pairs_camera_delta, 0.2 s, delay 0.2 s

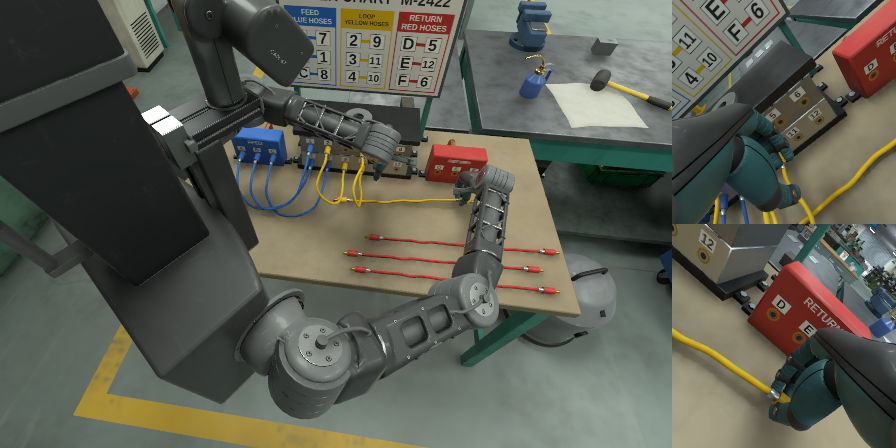R 396 -80 1027, 7 56 82, 5 -83 56, 11, tips 15 31 125, 24 56 125, 7 58 126, -10 41 58. L 121 -154 952, -7 55 83, -18 81 -55, 28, tips 15 -25 124, 24 -68 125, 7 -68 125, -10 -40 66. Base. Camera 1652, 0 -58 -82

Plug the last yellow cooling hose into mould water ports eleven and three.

R: position x=+65 y=+35 z=-27 rotation rx=+0.1 ry=+2.9 rz=+4.2 grip=-11 thumb thumb_x=+2 thumb_y=+17 thumb_z=-5 index index_x=-1 index_y=-7 index_z=-2 middle middle_x=-1 middle_y=-8 middle_z=-4 ring ring_x=+0 ring_y=+1 ring_z=-2 | L: position x=+33 y=+16 z=+28 rotation rx=+0.1 ry=+0.2 rz=-0.1 grip=-1 thumb thumb_x=+0 thumb_y=+0 thumb_z=+0 index index_x=+0 index_y=+0 index_z=+0 middle middle_x=+0 middle_y=+0 middle_z=+0 ring ring_x=+0 ring_y=+0 ring_z=-1 | base forward=+0 left=+0 turn_left=+0.0
